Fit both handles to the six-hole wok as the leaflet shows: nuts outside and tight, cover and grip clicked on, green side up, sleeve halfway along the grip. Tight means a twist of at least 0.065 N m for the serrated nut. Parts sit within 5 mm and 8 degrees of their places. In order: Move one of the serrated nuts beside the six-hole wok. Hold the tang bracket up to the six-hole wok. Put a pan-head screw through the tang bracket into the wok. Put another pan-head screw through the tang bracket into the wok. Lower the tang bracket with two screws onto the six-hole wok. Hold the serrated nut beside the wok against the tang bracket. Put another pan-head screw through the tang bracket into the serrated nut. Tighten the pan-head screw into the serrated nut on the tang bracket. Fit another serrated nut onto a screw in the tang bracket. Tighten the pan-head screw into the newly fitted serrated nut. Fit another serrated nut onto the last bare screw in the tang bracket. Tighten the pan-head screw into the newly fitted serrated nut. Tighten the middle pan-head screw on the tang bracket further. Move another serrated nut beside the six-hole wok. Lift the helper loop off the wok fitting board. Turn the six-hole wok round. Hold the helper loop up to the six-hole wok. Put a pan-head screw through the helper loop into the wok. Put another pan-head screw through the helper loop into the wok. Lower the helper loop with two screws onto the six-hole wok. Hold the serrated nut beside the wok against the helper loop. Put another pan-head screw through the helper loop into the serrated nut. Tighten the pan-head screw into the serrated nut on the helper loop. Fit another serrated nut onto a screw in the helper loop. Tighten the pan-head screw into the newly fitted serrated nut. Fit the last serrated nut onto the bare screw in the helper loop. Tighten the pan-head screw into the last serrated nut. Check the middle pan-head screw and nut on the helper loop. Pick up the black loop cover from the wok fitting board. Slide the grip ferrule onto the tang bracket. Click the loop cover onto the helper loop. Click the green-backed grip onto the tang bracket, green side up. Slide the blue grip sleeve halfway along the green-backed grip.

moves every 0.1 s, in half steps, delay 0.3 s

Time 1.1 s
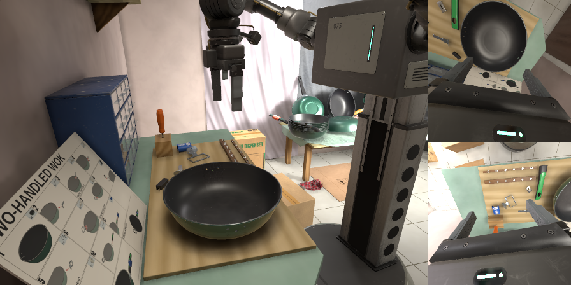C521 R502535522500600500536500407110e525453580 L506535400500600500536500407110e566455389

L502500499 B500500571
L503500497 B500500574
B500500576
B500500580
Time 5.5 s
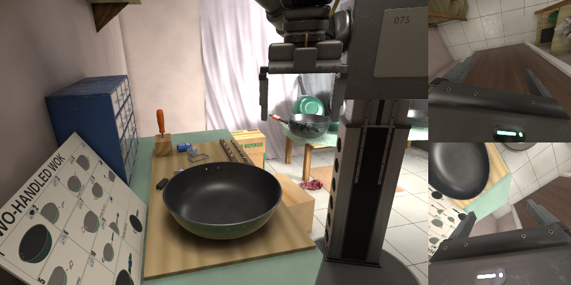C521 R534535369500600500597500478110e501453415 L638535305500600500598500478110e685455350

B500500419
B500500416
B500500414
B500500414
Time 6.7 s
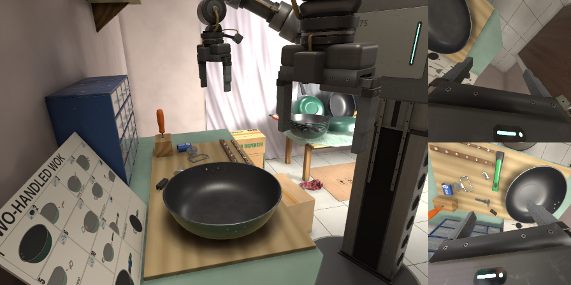C521 R498535462500600500558500419110e504453518 L533535346500600500559500419110e599455348

B500500440
B500500444
L503500497 B500500451
B500500457
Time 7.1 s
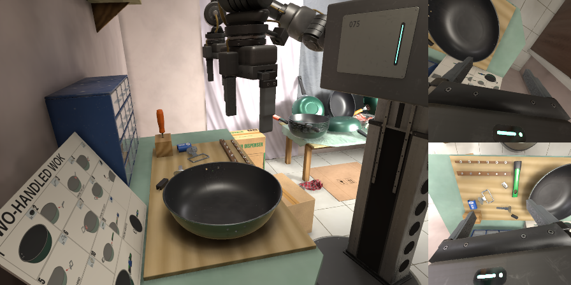C521 R501535491500600500540500409110e518453545 L511535370500600500541500409110e575455359

R501500497 B500500465
B500500472
L501500497 B500500479
B500500487
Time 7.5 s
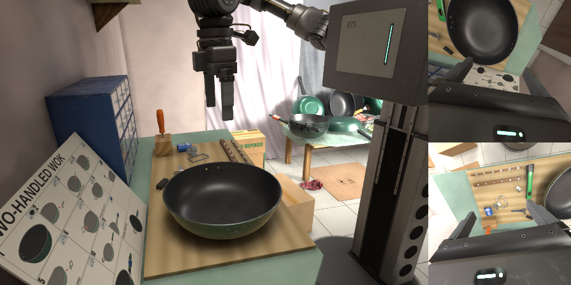C521 R506535511500600500527500404110e532453563 L500535389500600500527500404110e560455369

R500498496 L501500497
hold
L501500497
R500500500
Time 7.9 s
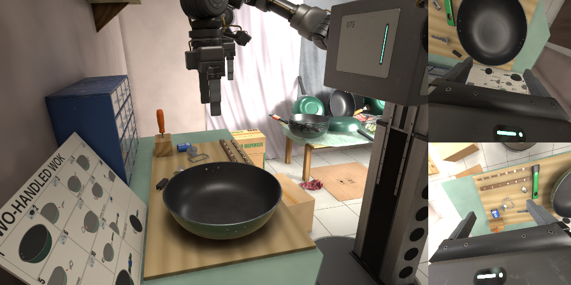C521 R509535518500600500522500402110e539453569 L496535396500600500522500402110e554455374

hold
hold
R497498497500484500460 L509500514502514499460
R494496492500470500460 L517500523504528498460
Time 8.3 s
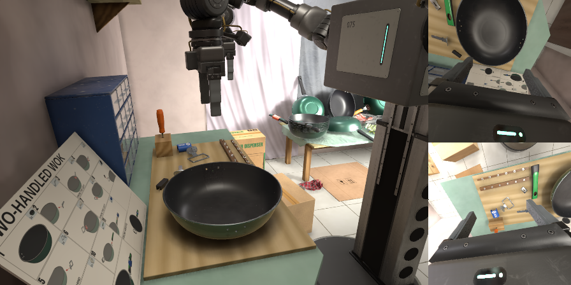C521 R509535517500600500522500402110e539453569 L496535396500600500522500402110e554455374

R491494491500462500460 L521500530504536498460
R492494493500462500460 L522500529504536500460
R490496493499462498460 L523500531504538500460
R490496493499462498460 L523500531504536500460
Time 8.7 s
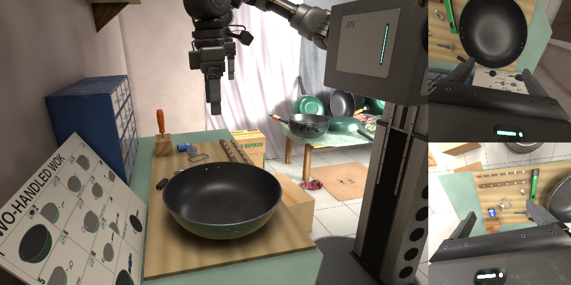C521 R508535516500600500535500406101e538452568 L498535399501600501510501400096e555455374

R490496492500462500500 L523500531504536498460
R492496493500462500500e499488483 L522498529504536498500
R492496493500462500500 L524498528504536500500
R490494493500462500500 L526498528505538502500e510484498
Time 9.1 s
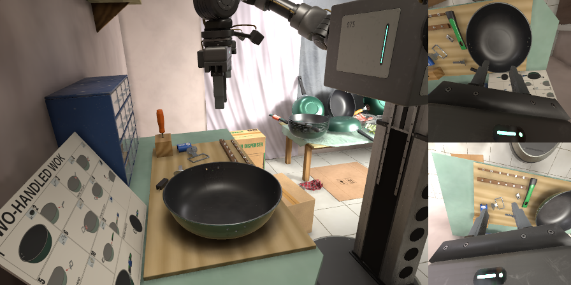C521 R506534515501600500559499419044e537452566 L503535405501600504484504401038e556453373

R490494492500462500500 L526496528505538502500
R491494491500462500500 L526496528504538500500
R491496491499460498500 L527496529504536500500
R490496493499462498500 L526496528505536502500
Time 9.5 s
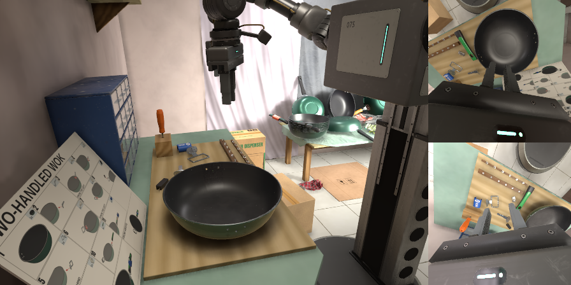C521 R504533513501600500578499438040e537450564 L508535411502600506459506409020e558451372

R490496493500462500500 L528494527505536502500
R490496492500462500500 L529496524505536502500
R491496491500462500500 L529496524505538502500
R491496491500462500500e500488485 L529496524503538503500
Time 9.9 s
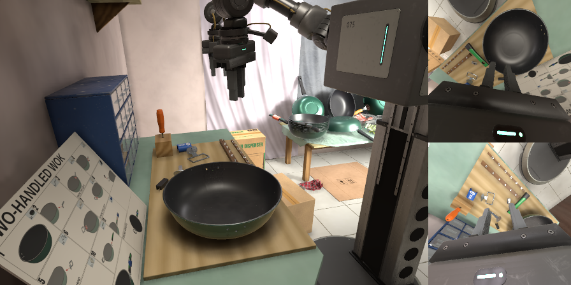C521 R502532512502600500592498462040e536449561 L513534417503600509436509423020e559448372

R492494493500462500500e501486484 L529494524503536503500
R490494493500462500500e500490485 L531494523503536503500
R490494492497462499500e500494487 L532494521505536502500
R490494492497460499500 L532494521506538504500
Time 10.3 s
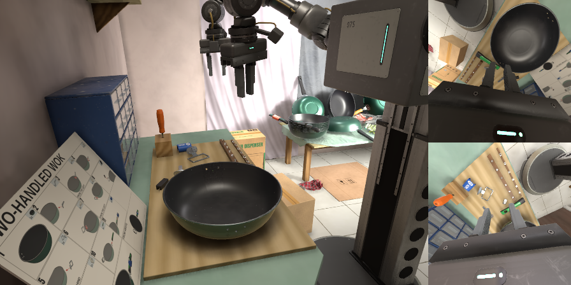C521 R500531510502600501599498488040e535448558 L519533421504599510418509443020e561446372

R491494491500462500500 L532494521506536504500e513484499
R490496492500462500500 L531492519504536505500
R490496492500462500500 L533492518503536503500
R490496493498462501500 L533494520504538505500
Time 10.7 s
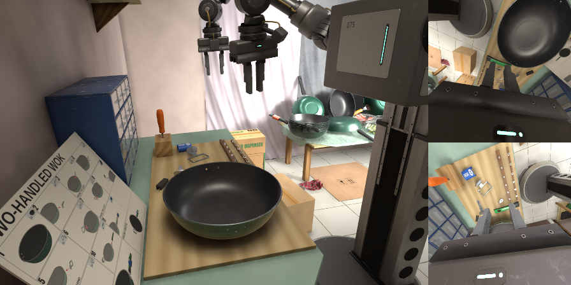C521 R498530508503600500599497516040e536446555 L525532426504599513406509466020e563444371

R491494491498462501500 L533494518504538505500
R491494491498462501500 L532494516504538505500
R491494491500462500500 L534492515504536505500
R490496492500460500500 L535494513504536505500
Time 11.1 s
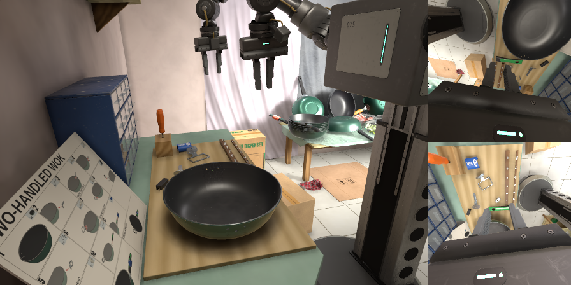C521 R496529507503600500591498542040e535445552 L532531430505599514401506492020e565441371

R490496492500462500500 L535494513504536505500
R490494492498462501500 L532494512504534505500
R491494491498462501500 L519496509502522504500
R492494493498460501500e496502491 L508498503501510502500
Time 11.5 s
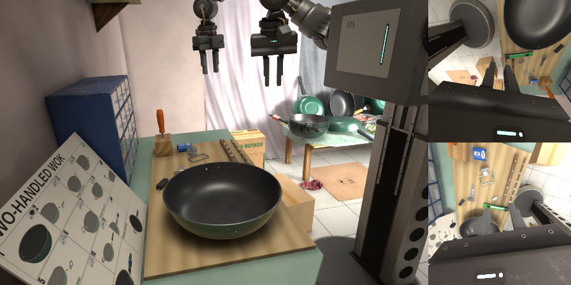C521 R494528505502600501576498565040e535444549 L539530432505599516402503518020e567439370

R491496491500462500500e495502489 Le503494503
R490496492500462500500
R490494492500462500500
R490494492498460501500
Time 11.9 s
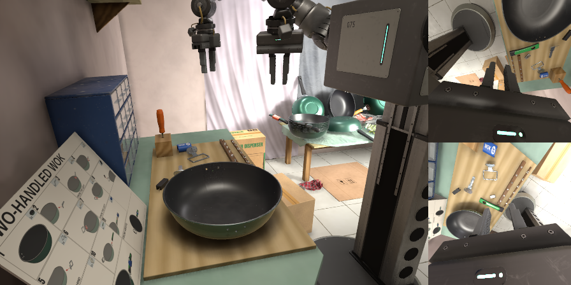C521 R492527503502600500555499583040e534443547 L542529434505598516405500531020e568438369

R491494491498460501500
R491494491498462501500
R491494491500462500500
R490494492501462502500e495504489
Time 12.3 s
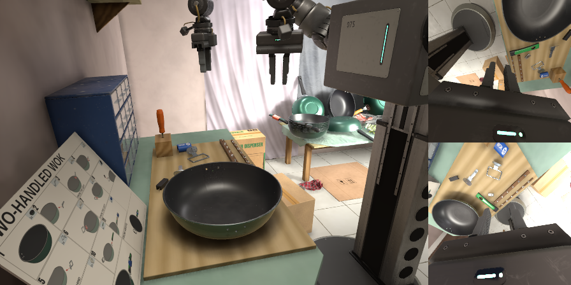C521 R490526502502600500530499595040e534442544 L542529434505598516405500531020e568437370

R491494491499462503500e494506492
R491494491498460501500
R490492492498460501500
R491492491501462502500
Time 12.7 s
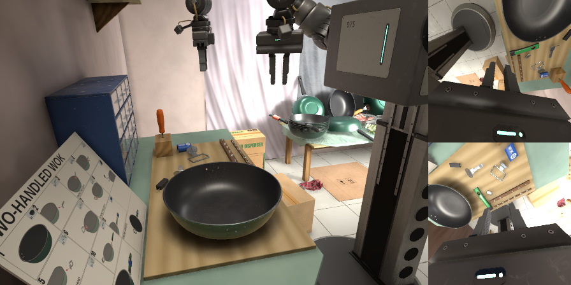C521 R488525500501600501504499600040e534442541 L542529434506598516405500531020e568437370

R490494489501462502500
R491494491500464500500e494506492
R493496494498476501500
R497500499
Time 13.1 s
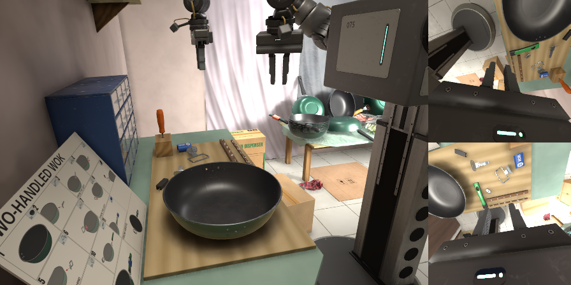C521 R486524498500600501476500597040e534441538 L542529434505598516405500531020e569437370

R500500500500498500500
hold
hold
R502504499 L500504500
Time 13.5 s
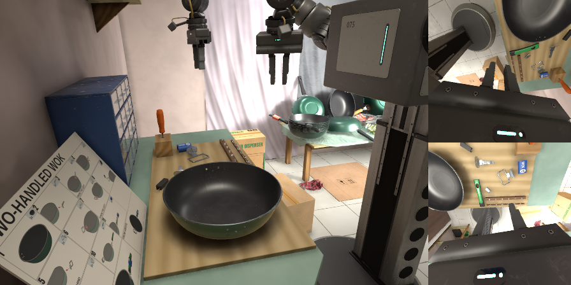C521 R484523497500600500462500593040e533442537 L542529434506598516405500531020e569437370

R501514502e499514503 L500514500e500512500
R501526502e501528502 L500528500e500526500
R500540500e500540500 L500540500e500540500
R499550498e498548501 L500550500e496548500
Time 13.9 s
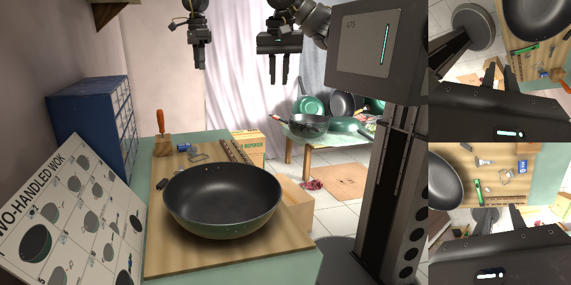C521 R485523497500600500462500593040e533442537 L542529434505598517405500531020e568437370

R500554500e496550502 L500554500e496550500
R500550500e498548501 L500548500e497548499
R501548502e498546501 L500546500e500546500
R500544500e500546500 L500544500e500544500
